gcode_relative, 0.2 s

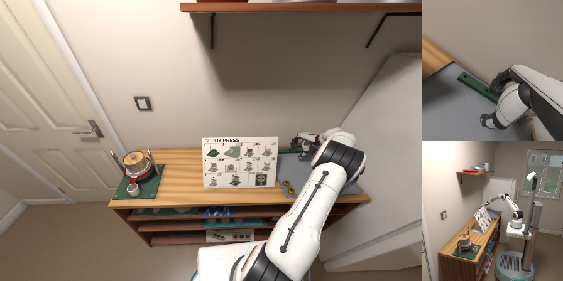R 684 -506 64, 9 -1 -100, 100 -5 9, 75, tips 22 16 177, 34 113 178, 9 113 178, -14 57 94, -30 56 84. Base. Camera 26 146 775, 75 -7 -65, -9 -100 0

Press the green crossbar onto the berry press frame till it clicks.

G91 G1 X3.8 Y0.5 Z-0.3 A0.0 B0.0 C0.0 S56.2
M100 (thumb) 0.0 6.8 0.0
M100 (index) 0.0 -8.2 0.0
M100 (middle) 0.0 -8.0 -0.1
